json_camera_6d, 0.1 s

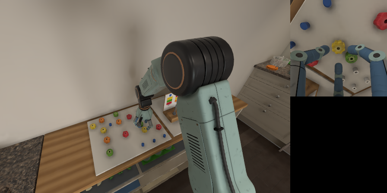R -4 172 728, 0 78 63, -68 -47 57, 42, tips 0 -29 147, 25 15 146, -25 14 147. Base. Head -27 39. Camera 662, 0 -77 -63
{"arm": {"position": [-0.004, 0.172, 0.728], "rotation": [-0.737, 0.426, -0.525, -0.676, -0.467, 0.570], "gripper": 0.042, "thumb": [0.000, -0.029, 0.147], "index": [0.025, 0.015, 0.146], "middle": [-0.025, 0.014, 0.147]}, "base": [0.000, 0.000, 0.000], "head": [-0.472, 0.688]}

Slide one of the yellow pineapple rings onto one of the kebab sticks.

{"arm": {"position": [-0.004, 0.172, 0.729], "rotation": [-0.737, 0.426, -0.524, -0.676, -0.466, 0.571], "gripper": 0.042, "thumb": [0.000, -0.030, 0.147], "index": [0.025, 0.015, 0.146], "middle": [-0.025, 0.014, 0.147]}, "base": [0.000, 0.000, 0.000], "head": [-0.471, 0.688]}
